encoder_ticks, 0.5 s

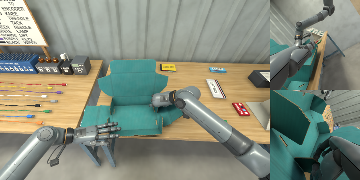R joints 17 43 -31 111 63 -51 -66, 570 -118 58, 54 7 -84, -5 100 4, 0, tips 17 35 107, 24 49 108, 6 45 63, -14 42 57. L joints -21 43 -6 128 95 -60 -68, 364 149 40, 12 -45 -88, -21 86 -47, 27, tips 58 -103 74, 33 -140 100, 6 -152 102, -22 -144 97. Torso joints 650. Base. Head 0 46. Camera 129 0 626, 70 0 -72, 0 -100 0
2243,2542,1694,3310,2761,1467,1299,0,17,35,107,24,49,108,6,45,63,-14,42,57,1807,2535,1979,3502,3126,1369,1278,27,58,-103,74,33,-140,100,6,-152,102,-22,-144,97,650,0,0,2048,2047,2571

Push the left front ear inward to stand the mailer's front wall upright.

2244,2540,1690,3304,2763,1466,1295,0,21,52,100,23,33,94,6,45,63,-13,42,57,1892,2501,1942,3423,3072,1418,1329,25,58,-104,74,33,-140,99,6,-153,102,-22,-144,97,650,0,0,2048,2047,2571
